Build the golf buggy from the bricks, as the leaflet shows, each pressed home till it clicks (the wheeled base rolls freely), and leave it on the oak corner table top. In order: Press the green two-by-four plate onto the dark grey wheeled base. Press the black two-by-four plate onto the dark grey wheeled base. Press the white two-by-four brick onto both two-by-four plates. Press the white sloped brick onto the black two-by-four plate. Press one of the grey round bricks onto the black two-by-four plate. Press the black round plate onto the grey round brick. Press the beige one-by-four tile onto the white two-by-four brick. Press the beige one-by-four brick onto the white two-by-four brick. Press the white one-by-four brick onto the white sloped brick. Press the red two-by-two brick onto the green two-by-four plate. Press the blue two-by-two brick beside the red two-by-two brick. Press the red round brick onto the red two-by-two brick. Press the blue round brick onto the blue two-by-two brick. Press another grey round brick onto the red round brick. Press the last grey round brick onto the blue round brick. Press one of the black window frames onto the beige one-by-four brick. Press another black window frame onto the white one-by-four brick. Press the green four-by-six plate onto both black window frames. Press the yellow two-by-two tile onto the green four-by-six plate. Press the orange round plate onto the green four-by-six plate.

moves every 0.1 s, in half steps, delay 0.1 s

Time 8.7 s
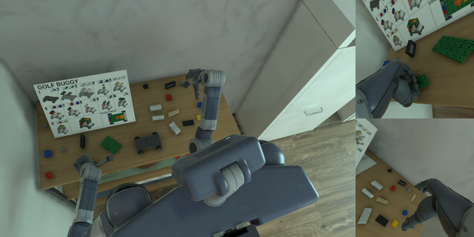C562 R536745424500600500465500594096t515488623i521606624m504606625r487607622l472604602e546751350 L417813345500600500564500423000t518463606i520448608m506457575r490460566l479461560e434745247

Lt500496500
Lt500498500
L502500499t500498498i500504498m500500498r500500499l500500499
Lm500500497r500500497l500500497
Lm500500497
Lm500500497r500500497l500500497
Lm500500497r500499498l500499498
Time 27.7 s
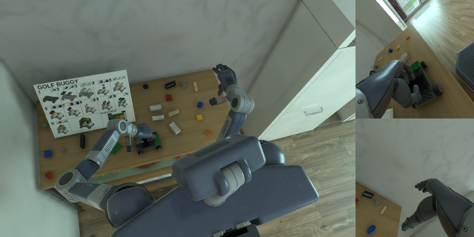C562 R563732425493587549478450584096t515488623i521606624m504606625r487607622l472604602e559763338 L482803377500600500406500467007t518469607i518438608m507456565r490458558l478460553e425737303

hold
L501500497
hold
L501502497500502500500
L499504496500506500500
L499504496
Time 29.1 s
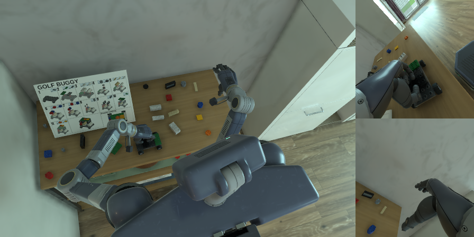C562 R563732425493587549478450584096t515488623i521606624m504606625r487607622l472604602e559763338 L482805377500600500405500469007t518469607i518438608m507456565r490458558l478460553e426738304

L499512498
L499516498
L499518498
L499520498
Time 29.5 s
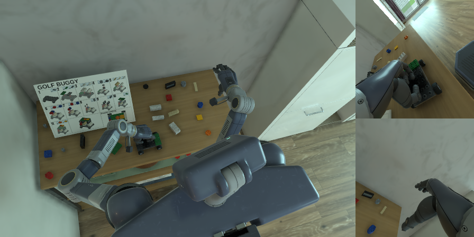C562 R563732425493587549478450584096t515488623i521606624m504606625r487607622l472604602e559763338 L482806377500600500405501469007t518469606i518437607m507456565r490458558l478460553e426738304

L499524496e503504503
L499528496
L497528497
L496528495
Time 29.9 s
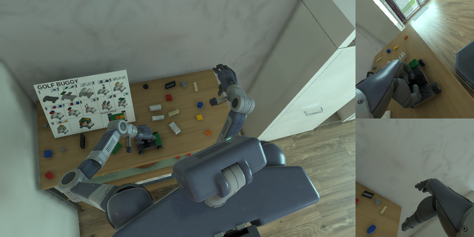C562 R563732425493587549478450584096t515488623i521606624m504606625r487607622l472604602e559763338 L482807378501600500405501469007t518469605i518436606m507456565r490458558l478460553e427738304

hold
L496518495
L496510495
L496504495
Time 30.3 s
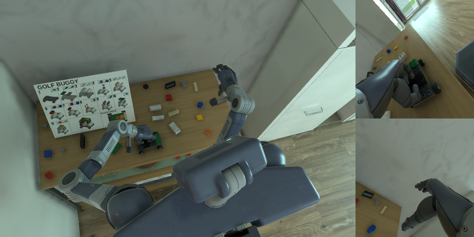C562 R563732425493587549478450584096t515488623i521606624m504606625r487607622l472604602e559763338 L482807377501600500405501469007t518469605i518436606m507456565r490458558l478460553e427739304

L497500497
L499498496
L501496497
hold
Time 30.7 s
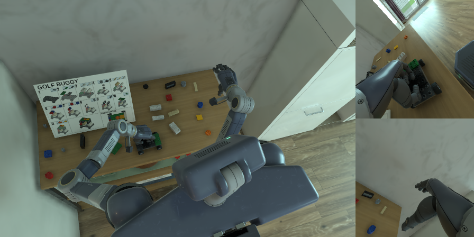C562 R563732425493587549478450584096t515488623i521606624m504606625r487607622l472604602e559763338 L482806377500600500405500469007t518469607i518438608m507456565r490458558l478460553e426738304

hold
hold
hold
L499498498t500497499
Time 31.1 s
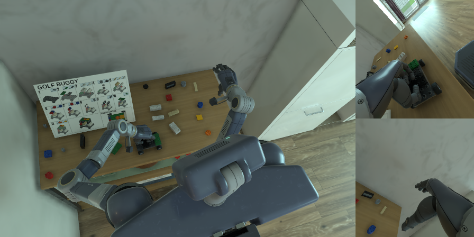C562 R563732425493587549478450584096t515488623i521606624m504606625r487607622l472604602e559763338 L482806377500600500405500469007t518469607i518438608m507456565r490458558l478460553e426738304

L499496498t500499499i500501499
L502494499t500501500i500499500
L502492499t500502500i500498500
L501486497t500503501i500498500
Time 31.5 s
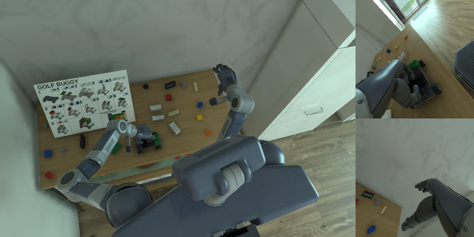C562 R563732425493587549478450584096t515488623i521606624m504606625r487607622l472604602e559763338 L482806377500600500405500469008t518470607i518437608m507456565r490458558l478460553e426738304

L501480502500498500500t500502500i500498500m500500502r500500502l500500502
L505480519500482500500m500501505r500501505l500501504e495488510
L509484539500464500500m500500506e500488517
L513488559500450500500m499500506r500501504l501501504e508492525
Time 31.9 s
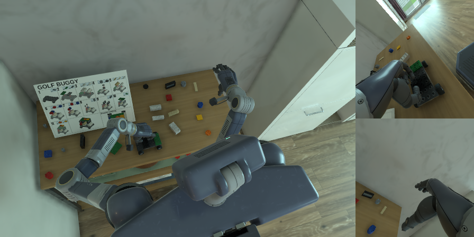C562 R563732425493587549478450584096t515488623i521606624m504606625r487607622l472604602e559763338 L482802380500600500408500460011t518472607i518435608m507456569r490459562l478460556e425735305

L514492574500442500500r500501503e514492535
L516496580502438499500r500500502e519492544
L518496583503436501500m500500501r500500502l500500501
L518498583503436501500
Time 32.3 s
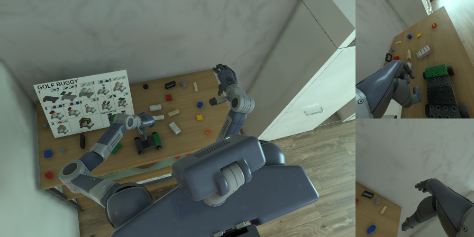C562 R563732425493587549478450584096t515488623i521606624m504606625r487607622l472604602e559763338 L485801397500600499434500424011t518472607i518435608m506456573r490460565l479461559e429733315

L518500583502436499500
L518504583502436499500m500500501
L516506584503436501500
L514510580501436502500e584494566
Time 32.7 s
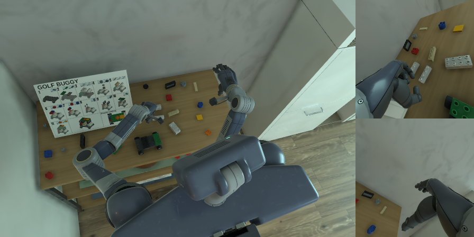C562 R563732425493587549478450584096t515488623i521606624m504606625r487607622l472604602e559763338 L489801416501600499477500403011t518472607i518435608m506456574r490460566l478461559e442734328

L514514574501438502500e593486567
L513516559503448501500
L507520540501464502500
L502512516501482504500
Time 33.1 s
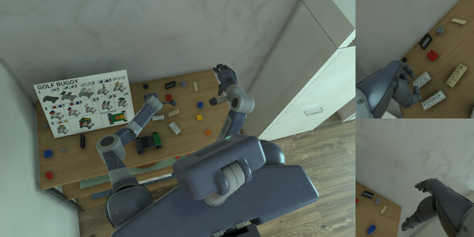C562 R564732425493587549478451584096t515488623i521606624m504606625r487607622l472604602e559763338 L492805431501600500519499402011t518472607i518435608m506456574r490460566l478461559e461732339

L501504502503494501500
hold
hold
L499498496
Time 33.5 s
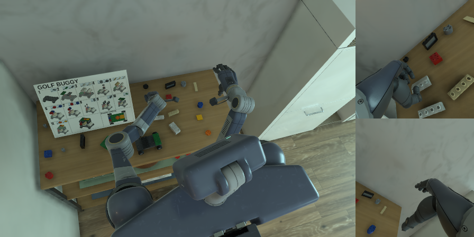C562 R563732425493587549478450584096t515488623i521606624m504606625r487607622l472604602e559763338 L492806433500600500524500403011t518472607i518435608m506456574r490460566l478461559e462732340

hold
L499500496t500499499i500501499
L500502494t500495498i500505498m500500498r500500499l501500499
L499506492t500498499i500501499m501500500r500501500l501500500
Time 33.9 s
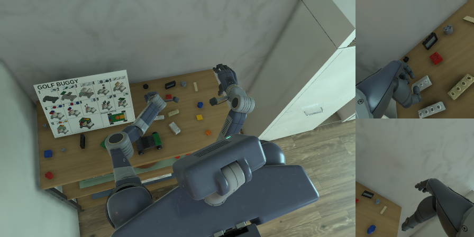C562 R564732425493587549478450584096t515488623i521606624m504606625r487607622l472604602e559763338 L492806433500600500524500403011t518472606i518435608m506456574r490460566l478461559e462732340

L499514492t500495499i500505499m500500498r500500498l501500499
L498518494t500499501i500501501m500500501r500500501l500500501
L499516498t500499500i500502500r500499500
L501510497t501495498i501506498m500500498r500499498l500499498
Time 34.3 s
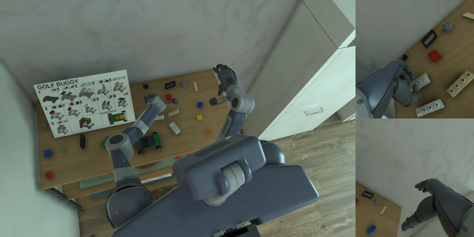C562 R563732425493587549478450584096t515488623i521606624m504606625r487607622l472604602e559763338 L492809432500600500524500403005t518467606i518439607m506457573r490460566l479461559e463734339

L500504496t501500500i500501500m500500501r500500501l501500500
Lt500501501i500499501r500501501l500500501
hold
hold
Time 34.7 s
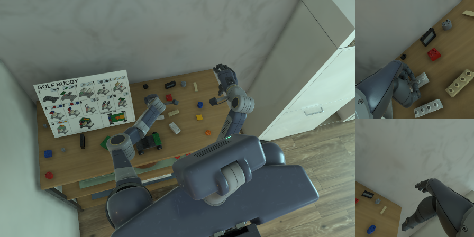C562 R563732425493587549478450584096t515488623i521606624m504606625r487607622l472604602e559763338 L492811432500600500524500403003t518467606i518440607m506457574r490460566l479461559e463734339

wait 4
Lt499495500i500505500
hold
Lt500496500
Li500505500
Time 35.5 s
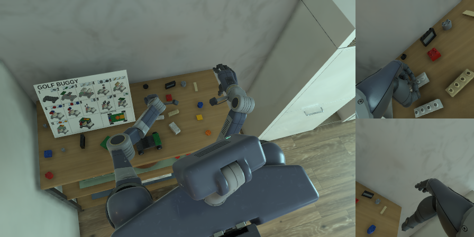C562 R563732425493587549478450584096t515488623i521606624m504606625r487607622l472604602e559763338 L492811432500600500524500403000t517463606i518443608m506457574r490460566l478461560e463734339

Li500505500
Lt500499500i501505500
Lt500498500
L499498496t500500499i500502499
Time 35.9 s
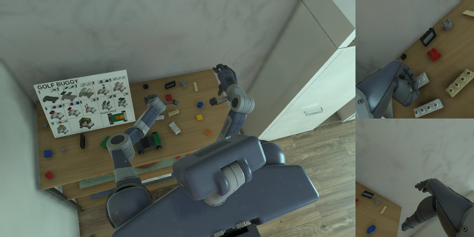C562 R563732425493587549478450584096t515488623i521606624m504606625r487607622l472604602e559763338 L492810432500600500524500403000t518463606i519447609m506457574r490460566l478461560e463734339

Lt500498498i500504497m500500497r500499498l501500498
Lt500496498i501505497r500500497
Lm500500497r500500497l501500497
Lm500500497r500500497l501500497
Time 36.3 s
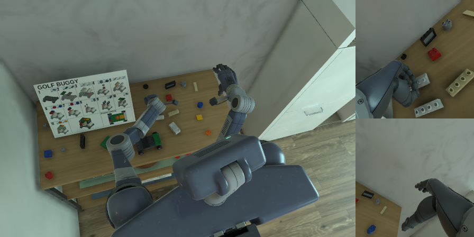C562 R563732425493587549478450584096t515488623i521606624m504606625r487607622l472604602e559763338 L492810432500600500524500403000t518461605i520450607m506457572r490460564l479461558e463734339

Lm500500497r500500497
Lt500496498m500500497r500500497l500500498
Li500504498m500500497r500500497l500500498
L499494498t500498499i500502499m500500497l500500498
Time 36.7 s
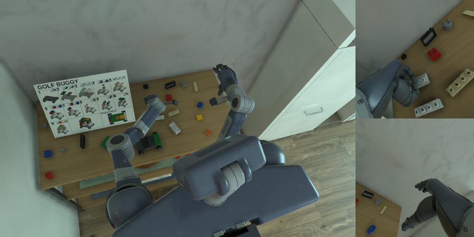C562 R563732425493587549478450584096t515488623i521606624m504606625r487607622l472604602e559763338 L492810432500600500524500403000t517461605i520450607m506457569r490460561l479461555e463734339

L499486498t500498500r500499498l500499498
L500474494500496500500m500499499r500498499l500499499
L496460484500488500500t500499499i500501499m500499501r499498500l500499501
L493454466500474500500r499499501
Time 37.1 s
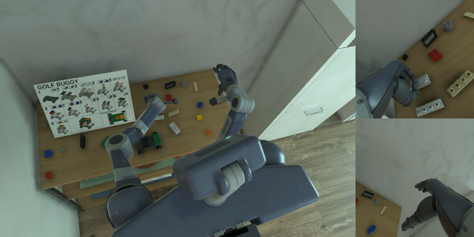C562 R563732425493587549478450584096t515488623i521606624m504606625r487607622l472604602e559763338 L492807431500600500526500404000t517461606i519450607m507456566r490459559l479460553e460733338

L485452446500454500500m500500502e470496490
L480458428498440501500r500500501e477500490
L478468423498436501500t501498500e487508488
L478480418498436501500e495516487
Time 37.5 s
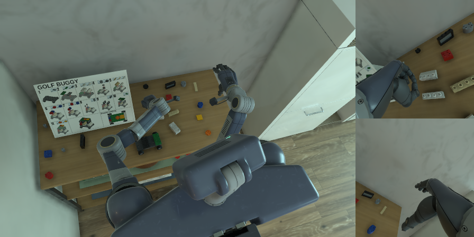C562 R563732425493587549478450584096t515488623i521606624m504606625r487607622l472604602e559763338 L488797419500600501559500420000t517461605i519450607m507456568r490458560l478459554e454734335

L478486416498436501500e499518487
L478490416498436501500e503522486
L480494416498434501500e505524485
L480498416498434501500e509526484
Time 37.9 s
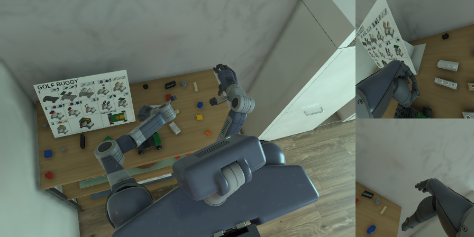C562 R563732425493587549478450584096t515488623i521606624m504606625r487607622l472604602e559763338 L483794401500600501590500457000t518461606i519449607m507456568r490458560l478459554e453739332

L478502416498436501500e506528478
L480506422497438499500e506528478
L484508431497444499500e493504492
L485512439498448501500e473466513
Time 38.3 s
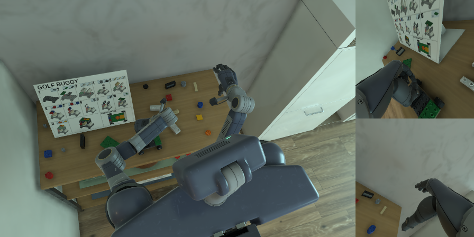C562 R563732425493587549478450584096t515488623i521606624m504606625r487607622l472604602e559763338 L479794384501600501600499504000t518461606i519449607m507456568r490458560l478459554e453743327

L486518448498456501500t500499499e474466515
L488522459497466499500e484486504
L495514476497482499500e496498500
L499504492498494501500e501498502
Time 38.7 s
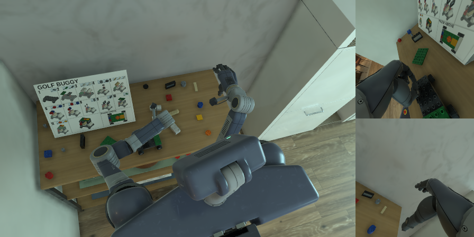C562 R563732425493587549478451584096t515488623i521606624m504606625r487607622l472604602e559763338 L476798374500600501595500532000t517461606i519449607m507456568r490458560l478459554e449739328

hold
hold
hold
hold
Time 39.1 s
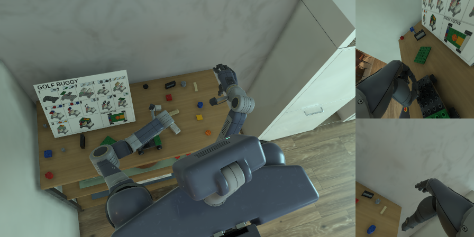C562 R563732425493587549478450584096t515488623i521606624m504606625r487607622l472604602e559763338 L476798373500600500594500533000t517461605i519449607m507456568r490458560l478459554e449739329

Lt500498499
hold
L500500500
Lt500498500
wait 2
L519500510500516500500t500501500i500499500m500500501r500500501l501501501
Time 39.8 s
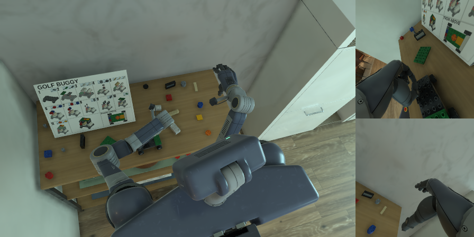C562 R563732425493587549478450584096t515488623i521606624m504606625r487607622l472604602e559763338 L476799374500600500594500533000t517461606i519449607m507456568r490458560l478459554e449739329

L542500524500536500500t499509504i498488504m500500502r500501503l500500502
L560500537500550500500t497522505i497475504r500502504l500500502
L571500545502558499500t498524504i496473503m500500502l500500502e535474535
L579502548502562499500t499517501m500500505r500500502l500500502e540472536
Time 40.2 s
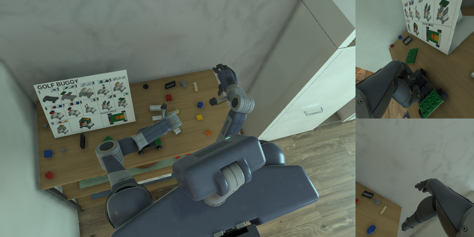C562 R563732425493587549478450584096t515488623i521606624m504606625r487607622l472604602e559763338 L488799382500600500600500498023t515479611i516427612m507456570r490460564l478460557e456735335

L582502549500564500500t500508499r500500502e543476533
L582504549500564500500e543480528
L580508550502564499500l500501501e539482521
L577510549502562499500e537484518
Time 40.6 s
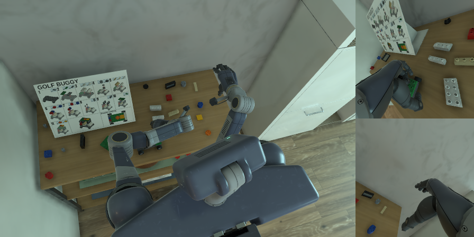C562 R564732425493587549478450584096t515488623i521606624m504606625r487607622l472604602e559763338 L507800393499600500587500451034t515487610i515420611m507456574r490460566l478460558e466730342

L571514545501560497500e531488514
L554518534501548497500l501500501
L534522521502532499500l501500501
L516514509502516499500
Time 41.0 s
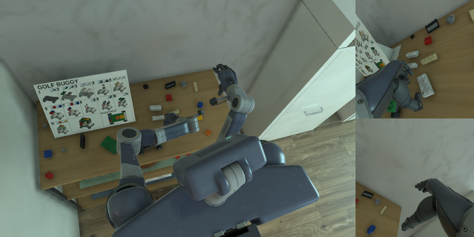C562 R564732425493587549478450584096t515488623i521606624m504606625r487607622l472604602e559763338 L519805402499600500564500423034t515487610i515419611m507456574r490460566l479461559e472729344

L503504501
hold
hold
hold
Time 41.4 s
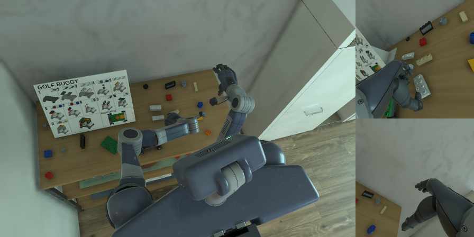C562 R564732425493587549478450584096t515488623i521606624m504606625r487607622l472604602e559763338 L520805402500600500562500422034t515487610i515419611m507456574r490460566l479461560e472729343

hold
L499512498
L499522496
L499522496
L497518499
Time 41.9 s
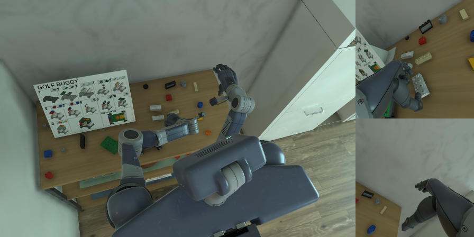C562 R564732425493587549478450584096t515488623i521606624m504606625r487607622l472604602e559763338 L520808402500600500562500422034t515487610i515419611m507456574r490460566l479461560e473731343

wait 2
L499500498
hold
Lt501496497i501504496
Lt501495497
